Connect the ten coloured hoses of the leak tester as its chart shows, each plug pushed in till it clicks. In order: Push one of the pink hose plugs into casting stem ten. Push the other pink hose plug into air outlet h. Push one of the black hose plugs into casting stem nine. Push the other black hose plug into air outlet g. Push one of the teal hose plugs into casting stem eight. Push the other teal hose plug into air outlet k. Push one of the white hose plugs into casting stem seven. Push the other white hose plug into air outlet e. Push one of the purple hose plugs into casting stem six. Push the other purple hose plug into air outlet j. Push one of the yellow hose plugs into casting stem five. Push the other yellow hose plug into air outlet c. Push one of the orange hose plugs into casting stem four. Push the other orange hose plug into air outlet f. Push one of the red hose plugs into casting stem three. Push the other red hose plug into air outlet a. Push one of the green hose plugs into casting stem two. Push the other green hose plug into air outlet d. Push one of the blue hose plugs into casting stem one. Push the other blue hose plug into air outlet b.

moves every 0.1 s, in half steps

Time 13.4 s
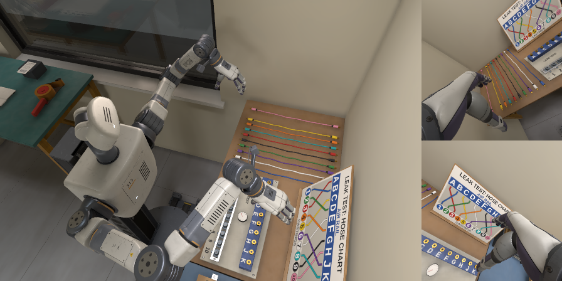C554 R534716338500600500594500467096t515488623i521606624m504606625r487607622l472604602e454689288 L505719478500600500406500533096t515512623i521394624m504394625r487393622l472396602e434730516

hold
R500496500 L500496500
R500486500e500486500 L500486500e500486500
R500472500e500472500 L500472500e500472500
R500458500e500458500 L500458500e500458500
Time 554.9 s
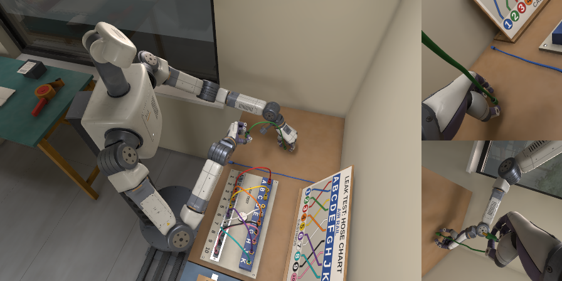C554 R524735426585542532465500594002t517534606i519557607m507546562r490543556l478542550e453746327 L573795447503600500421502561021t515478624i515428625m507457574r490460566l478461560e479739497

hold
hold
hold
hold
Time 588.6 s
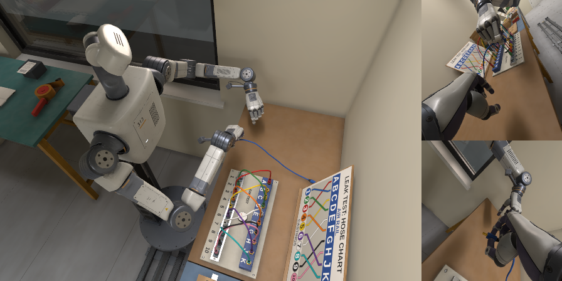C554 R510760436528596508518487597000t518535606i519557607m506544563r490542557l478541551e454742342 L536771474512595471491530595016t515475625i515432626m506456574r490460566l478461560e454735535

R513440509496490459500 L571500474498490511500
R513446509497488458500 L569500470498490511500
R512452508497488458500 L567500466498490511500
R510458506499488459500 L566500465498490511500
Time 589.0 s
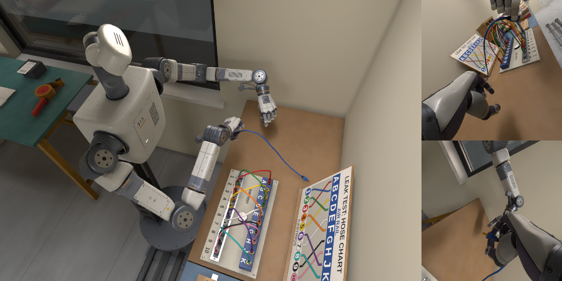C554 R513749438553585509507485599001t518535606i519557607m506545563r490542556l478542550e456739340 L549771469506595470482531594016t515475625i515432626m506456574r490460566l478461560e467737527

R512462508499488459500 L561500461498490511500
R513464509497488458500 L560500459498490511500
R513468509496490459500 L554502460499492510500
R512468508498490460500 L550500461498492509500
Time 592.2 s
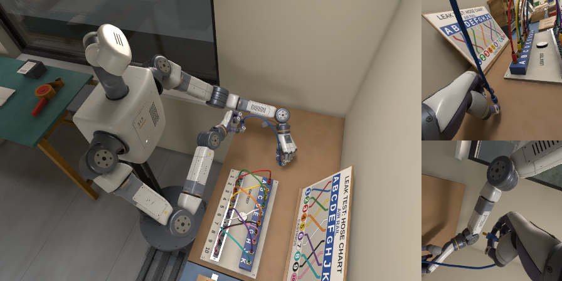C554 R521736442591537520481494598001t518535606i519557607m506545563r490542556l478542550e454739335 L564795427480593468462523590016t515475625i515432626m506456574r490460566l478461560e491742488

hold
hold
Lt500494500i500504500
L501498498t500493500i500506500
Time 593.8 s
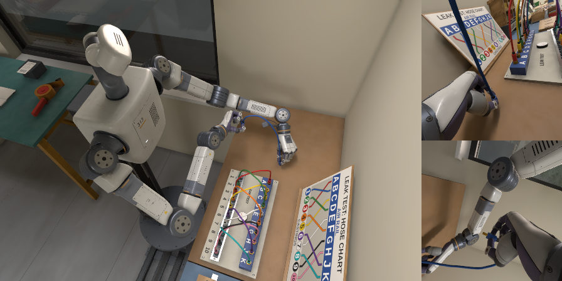C554 R521736442591537520481494598001t518535606i519557607m506545563r490542556l478542550e454739335 L564795427480593468462523590001t516464624i516441625m507456569r490460561l479460555e491741489

R500502500 L500496500
R496510505500498497500 L500478500m500500497r500499497l500500498
R492522512500494497500 L500452503
R487534518498488496500 L499422507m500500497l500499498
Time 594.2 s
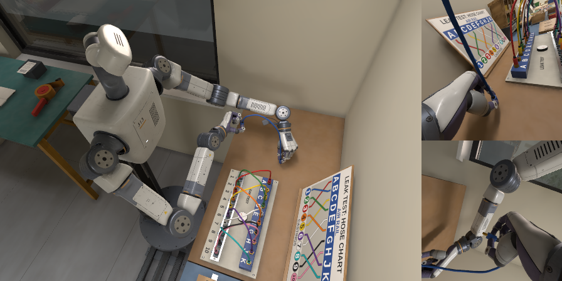C554 R520738443591536521480494598001t518535606i519557607m506545563r490542556l478542550e453740335 L564791427481593468462523590001t516464624i516441625m507456566r490459558l479460553e491741491

R484542521500486494500t502524483r500501500 L497400513500496503500
R484548524498484493500 L494384522502494504500m500499498r500499499
R482554527498482493500 L492378527503492505500
R482552527498482493500 L488382538505488507500
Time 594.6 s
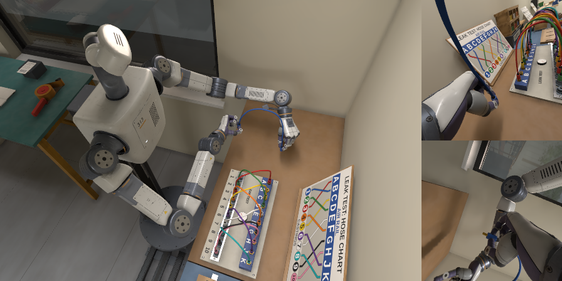C554 R516748448589532532467496594001t518535606i519557607m506545563r490543556l478542550e453740335 L563767432480593468458521588001t516464624i516441625m507455564r490458557l478459552e491737500

R482552524498482493500 L485396548505486510500m500500499r499499499l500499499
R484546524498484493500 L481420561505482512500
R487542521498486493500 L480446568507480514500
R488536519500488494500 L479468567508480512500
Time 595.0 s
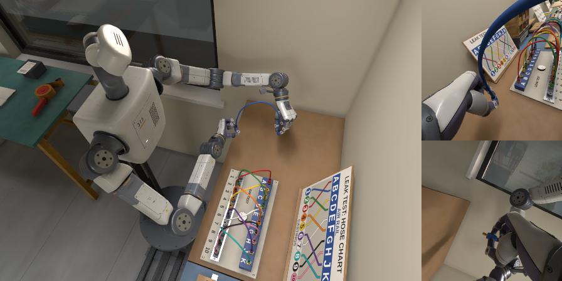C554 R514756453587529540459499591001t518535606i519557607m506545563r490543556l478542550e453740335 L559753442477592470447515584001t516464624i516441625m507455563r490458556l478458551e488733512

R490530515500488497500 L482476556506484511500
R494518510 L488486535505490507500e488484532
L497494513502496504500e497488516
R500500500500500500500
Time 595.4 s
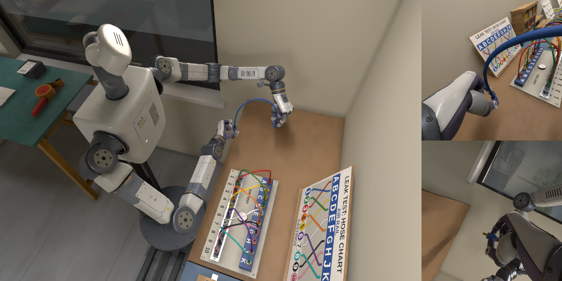C554 R512760455585528544454500589001t518535606i519557607m506545563r490543556l478542550e455739336 L557750450475592471440509579001t516464624i516441625m507455563r490458556l478458551e485730518

hold
hold
hold
B500500493
B500500480
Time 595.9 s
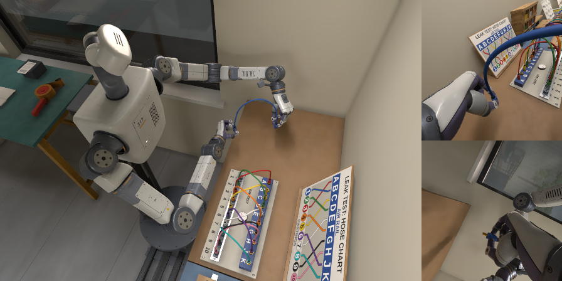C554 R512760454586528544455500589001t518535606i519557607m506545563r490543556l478542550e454739336 L557750449475592471440509580001t516464624i516441625m507455563r490458556l478458551e486729518

B500500463
B500500449
B500500437
B500500430
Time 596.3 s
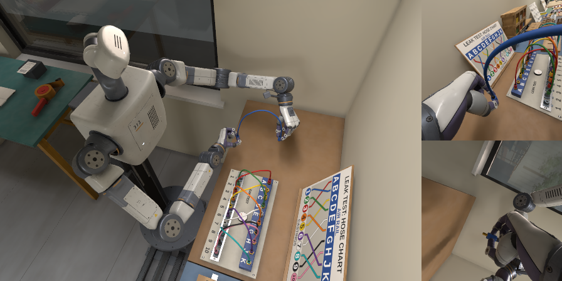C554 R515760439591528532467500594001t518535606i519557607m506545563r490543556l478542550e442739329 L559750427471592474452509587001t516464624i516441625m507455563r490458556l478458551e498729505

B500500426
B500500430
B500500436
B500500447
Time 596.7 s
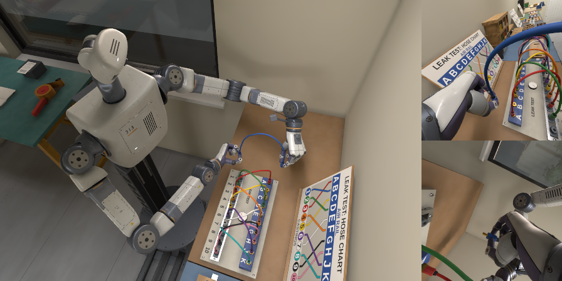C554 R516760415595528513487500599001t518535606i519557607m506545563r490543556l478542550e422739322 L556750395466592481470509595001t516464624i516441625m507455563r490458556l478458551e512729484

B500500461
B500500477
hold
hold
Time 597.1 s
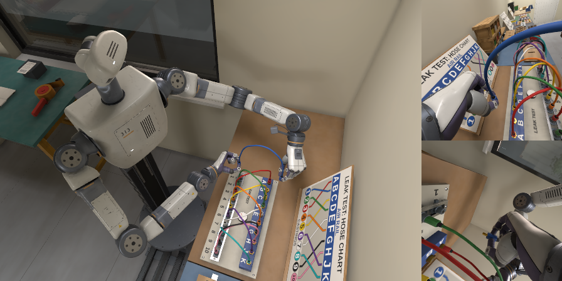C554 R515760405596528505495500600001t518535606i519557607m506545563r490543556l478542550e414739321 L553750382465592484478509597001t516464624i516441625m507455563r490458556l478458551e517729474

hold
hold
hold
hold
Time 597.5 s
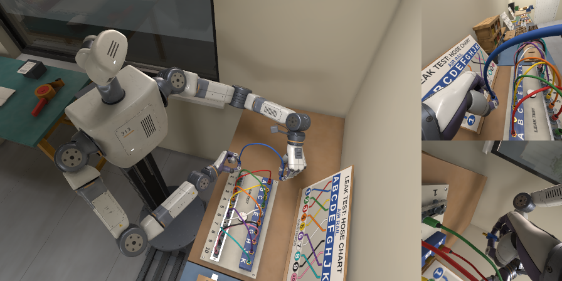C554 R515760406596528506494500600001t518535606i519557607m506545563r490543556l478542550e414739321 L554750383465592483477509597001t516464624i516441625m507455563r490458556l478458551e517729475

Re505492494 Lt501484495i503518493r500499500
Re512482489
Re516476488
Re516476488
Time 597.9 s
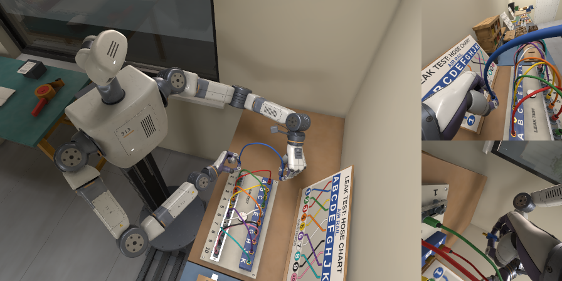C554 R515760406596528505494500600001t518535606i519557607m506545563r490543556l478542550e416736319 L554750383465592483477509597001t515465624i516441625m507455563r490457556l478458551e517729475

Re515476489
Re515476489
R500504503500508500500 L500504500500510500500
R499516504500520500500 L497512500500524500500
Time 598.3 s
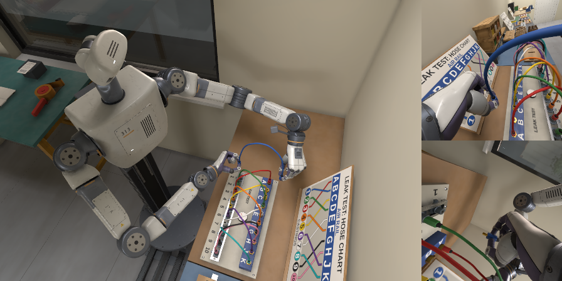C554 R515760406596527504496500600001t518535606i519557607m506545563r490543556l478542550e418733318 L554750383465592484479509597001t515465624i516441625m507455563r490457556l478458551e517729474

R499524507500532500500e465574555 L496518499500538500500
R500528506500540500500e458586575 L493524499500546500500
R500528506500544500500e459582586 L494524500500552500500
R500530506500546500500e459576595 L494526500500552500500
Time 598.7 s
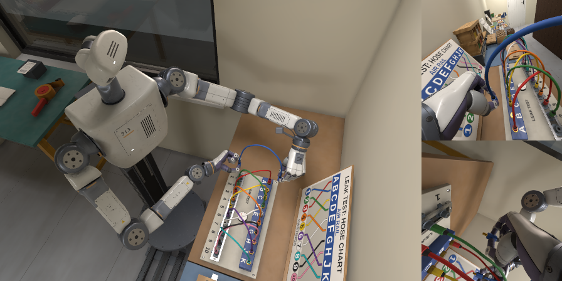C554 R515765406594528481520499598001t518535606i519557607m506545563r490543556l478542550e411748331 L552754383462592495508509599001t515465624i516441625m507455563r490457556l478458551e520728466

R502528507498544499500e464562599 L496524499501550498500
R502528507498542499500e467554601 L493524499501550498500
R500526506500538500500 L493522499500548500500
R499524504500534500500e484528579 L493522499500544500500
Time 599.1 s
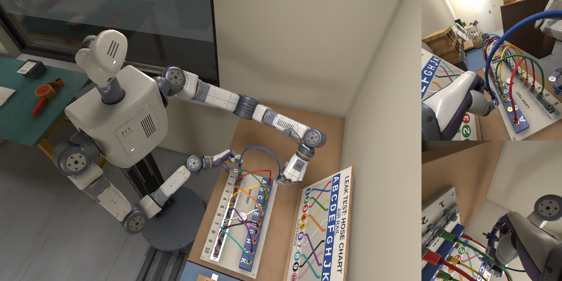C554 R515771406585528455547500588001t518535606i519557607m506545563r490543556l478542550e404759349 L551759384462592508541509591001t516465624i516441625m507455563r490457556l478458551e522725454

R500522506500532500500e502512558 L487526502500536500500
R503522505500528500500e517502541 L475534507501530498500
R505528504500522500500e523496525 L465544512501520498500
R504538501500516500500e518496519 L464552514
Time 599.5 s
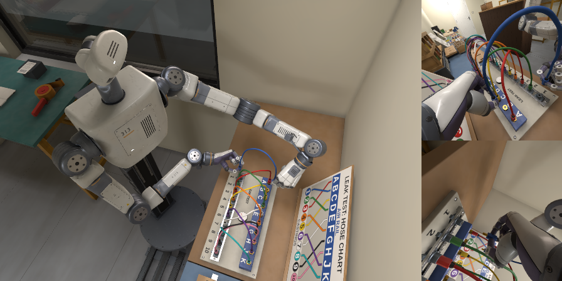C554 R515774406576528441561499579001t518535606i519557607m506545563r490543556l478542550e406760358 L548764385465592515558509581001t516465624i516441625m507455563r490457556l478458551e522726450

R506542500498510499500e516494509 L472552510
R504542501e520492499 L483550507
R504534498e522488490 L493542502
R504528495e519490487 L497534500
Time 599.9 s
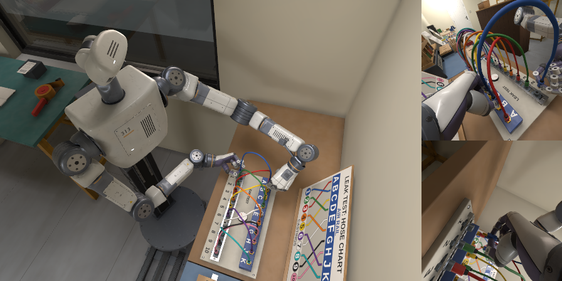C554 R516782407573527437566500575001t518535606i519557607m506545563r490543556l478542550e410759359 L543774387466593516560508580001t516465624i516441625m507455563r490457556l478458551e519730452

R503518497502500501500e512494492 L498522499
hold
hold
hold
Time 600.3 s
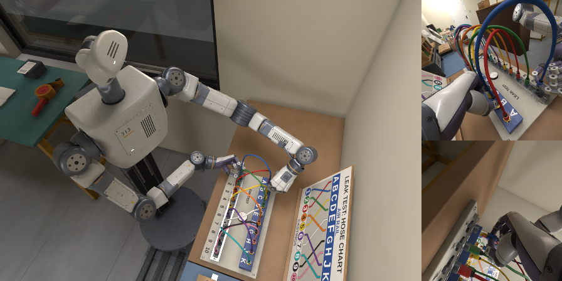C554 R516785406572527436566500575001t518535606i519557607m506545563r490543556l478542550e411758358 L543778387466593516560508580001t516465624i516441625m507455563r490457556l478458551e519731451

hold
hold
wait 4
R499506502501500496500e503498500 L502506501
R500512503501500493500e507496498 L503510503498500499500
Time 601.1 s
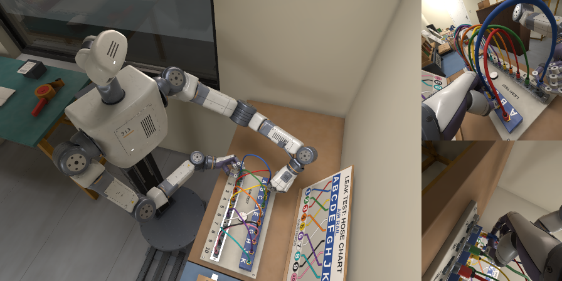C554 R516786406573527437566498575001t518535606i519557607m506545563r490543556l478542550e411758358 L543778387466593516559508580001t516465624i516441625m507455563r490457556l478458551e519731451

R502514501501500493500e511494496 L502512501
R500510500e512492495 L502510501
R500512500500500497500e512492495 L500510500
R498516499e512492495 L500510500
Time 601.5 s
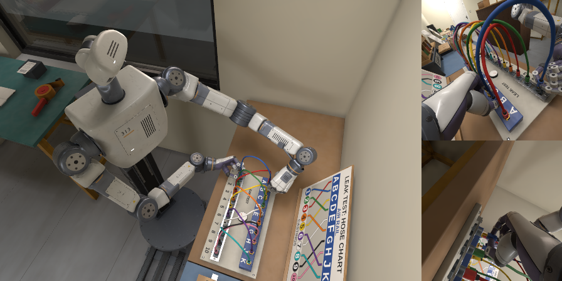C554 R516788406573525437566496575001t518535606i519557607m506545563r490543556l478542550e413756357 L543780387466593515560508580001t516465624i516441625m507455563r490457556l478458551e518731451

R500512500501500498500 L497508500
R500504500
hold
hold
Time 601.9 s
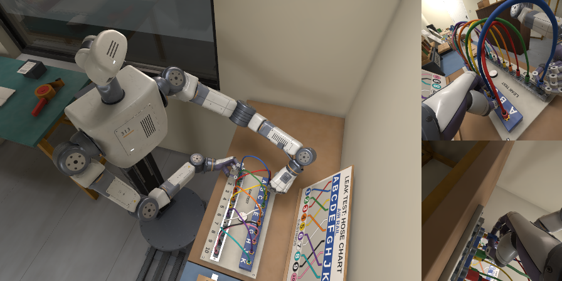C554 R516789406574524437566495575001t517536606i519557607m506545563r490543556l478542550e414756357 L543781387466593515560508580001t515465624i516441625m507455563r490457556l478458551e518731451

L500506500t502479492i503520492
L500510500t504467484i506531483m500500501l501500501
Lt505462480i508536479
hold
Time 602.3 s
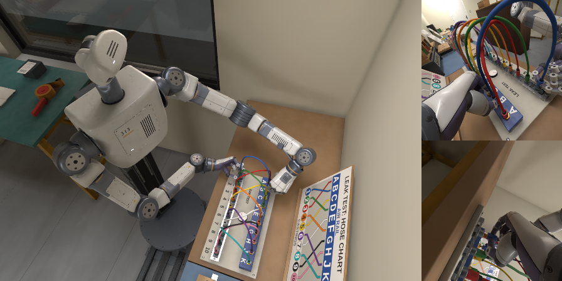C554 R516789406574524437566495575001t517536606i519557607m506545563r490543556l478542550e414756357 L543782387466593515560509580000t516464624i516442625m507455563r490457556l478458551e518731451

Lm500500499
Li508536478
hold
R500506497 L502508501
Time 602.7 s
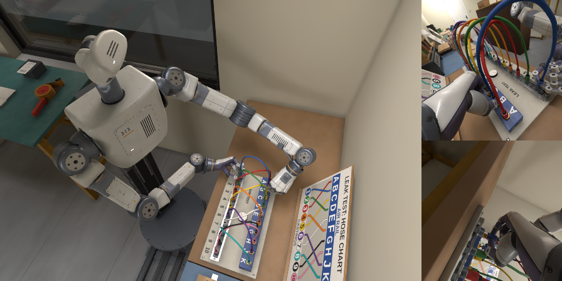C554 R516789406574524437566495575001t517536606i519557607m506545563r490543556l478542550e414756357 L543782387466593515560509580000t516464624i516442625m507455563r490457556l478458551e518731451

R500514494504500498500e490506502 L502514501
R497520492506500500500e483510504 L502518501
R496522489e479512506 L503524503501500498500
R498522487e481512507 L505526504
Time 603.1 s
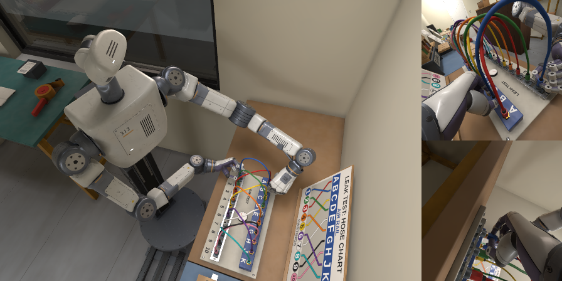C554 R516791406574525438566492575000t516536605i518558608m506545563r490543556l478542550e412757357 L543783387467593515560509580000t517464624i516442625m507455562r490457556l478458551e518731450

R496526486t504523484e481512507 L505530504
R496530486e481512507 L503532505
R498532485t505523483i506475481e482510505 L500532506
R497530482e485508502 L503520505
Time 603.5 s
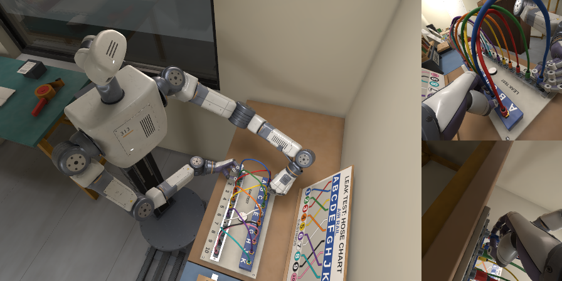C554 R516793405574526438566492575000t514538604i518559608m506545563r490543556l478542550e409759359 L543785387467593515560509580000t518463624i516441625m507455562r490457556l478458551e518732449

R496524483 L505520507
R495520485t506521486i506473480 L506520505
R493520486 L506520502
R492520491
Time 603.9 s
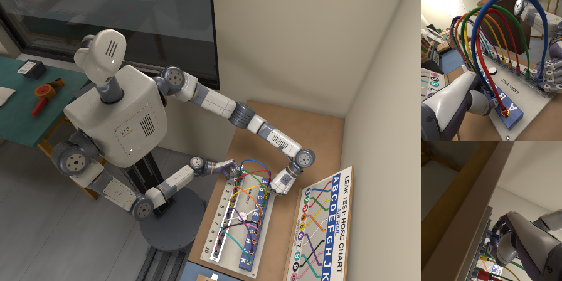C554 R515793405574525438566492575000t515540603i518561608m506545563r490543556l478542550e409759360 L544786387467593515560509580000t519462623i516440625m507455562r490457556l478458551e518732449

R495520493e502498494 L502518501
R497518495e509496492 L499516502
R499516492e512494489 L499512502
R502510494e512494489 L502508501
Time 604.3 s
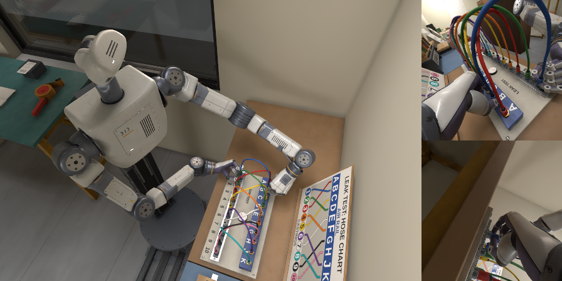C554 R516794405574525438566492575000t514540603i518561608m506545563r490543556l478542550e410758359 L544785387467593515560508580000t519462623i516440625m507455562r490457556l478458551e518732449

R503502497e515492489 L500504500
R502496501e512492492 L500502500
hold
hold
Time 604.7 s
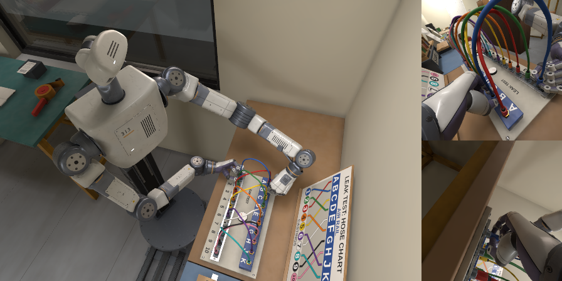C554 R516793405574526437566493575000t516539604i518560608m506545563r490543556l478542550e412757357 L544785387467593516560508580000t519462623i516440625m507455562r490457556l478458551e518732450

hold
Rt503511493i503484491 L500502500t501481492i504521492
Rt499500500i500499500 L500500500t501500500i500501500
Rt500498500i500502500 Lt500502500i499498500
Rt500496502i500504500 Lt499504500i498496500
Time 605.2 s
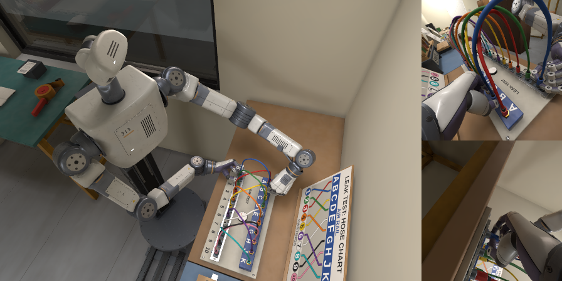C554 R516793406574526437566493575003t515536604i518562609m506545563r490543556l478542550e412757358 L544785387467593516560508580003t519464624i516438626m507455562r490457556l478458551e518732450

Rt501492501i500507499m500499503r500499502l500499501 Lt499504499i499496499
R499500502t501490502i499507499m500499507r500500504l501498505 L504498498t500503500
R491498508t501493501i499504499m500498508r500499504l500499504 L521488492t499504500i500500499m500500502r500501502l500501502
R481494515t501497501i499500500m500499507r500497504l501498504 L536476484499498502500t498503501i500500501m500501507r500502506l500501503
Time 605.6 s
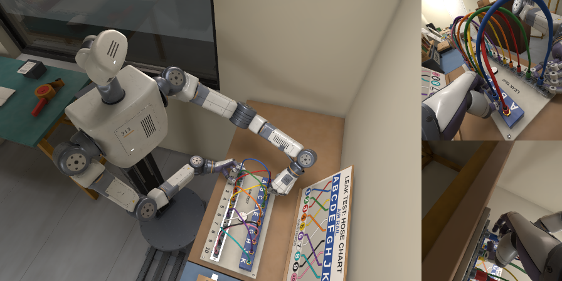C554 R515793406574526438566493575014t516527606i517569608m506543570r490542560l478540554e412757358 L546784387467593515559508580008t518469624i515435625m507455563r490458558l478459552e518731449

R470490525t501500500r500498504l501499504e475514513 L543466487499484502500t497503501m500500506r500501504
R464486529t501500500m500500503r500499504l501499504e460522524 L538466499500468500500m500502506r500503504l501502505
R458474535i500499500r500500504e447526533 L532464515500456500500m500502504r500502504
R458460538r500500502e449522530 L524464524500450500500m499501504l500500503
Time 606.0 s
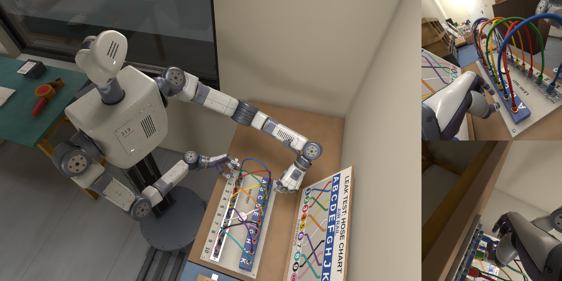C554 R508789412574526438566493575014t517527606i517567608m506543574r490540565l479539559e405761361 L553777386463593508541509591009t516471625i515435626m507458571r490461564l479461558e520728450

R461448535r500500502l500500501 L522464527499446502500l500500502
R468442528r500500501 L522466527499448502500r500499501l500500502
R473442522 L522464535499448502500m500499502r500499501
R476446521e480508520 L519460548500452500500r500499501
